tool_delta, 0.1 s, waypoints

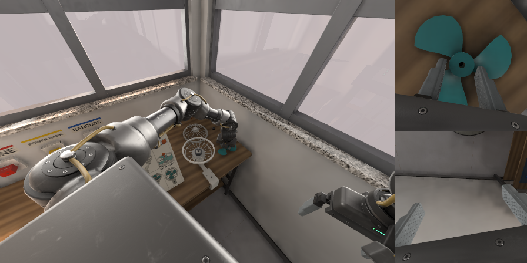R 312 374 57, 0 100 0, -77 0 64, 110. L 185 682 551, 12 95 30, 93 0 -38, 41. Base. Head 40 45. Camera 711, 0 70 71, 100 0 0

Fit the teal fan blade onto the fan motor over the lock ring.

R500500500 L498500504501500501500 B500500500 E497501
